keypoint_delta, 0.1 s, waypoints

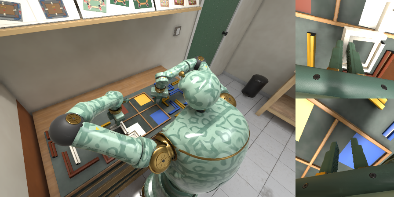R 118 688 646, 0 100 -1, 100 0 -10, 24. L -136 683 456, -1 100 0, 60 0 -80, 9. Base. Camera 773, 5 71 70, 100 -7 0

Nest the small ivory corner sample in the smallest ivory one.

R550510580503500511497500489 L530500505495500507505500493 B500500500
